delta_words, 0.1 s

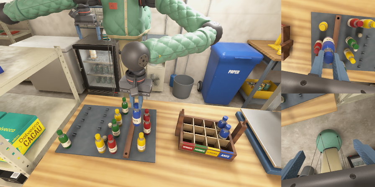R -309 244 856, 0 100 0, -98 0 18, 110. L -20 381 402, -1 100 0, -97 -1 25, 20. Base. Camera 643, 0 62 78, 100 1 0

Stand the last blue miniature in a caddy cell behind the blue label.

R right 0 L right 56 near 3 tipaway 0 close 20 B500500500
